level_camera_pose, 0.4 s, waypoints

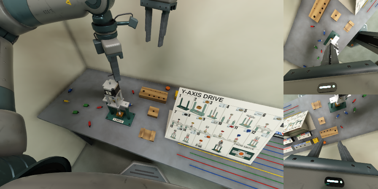R 56 211 490, -1 100 -1, -73 0 69, 60. L -105 299 344, 0 100 0, 43 0 -90, 3. Base. Head 9 50. Camera 1398, 0 77 64, 100 0 0
R514553372499600499427500569060 L474575336500600500543500410003 B500500500 E500500

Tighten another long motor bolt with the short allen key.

L474573336500600499582500443000 E500499
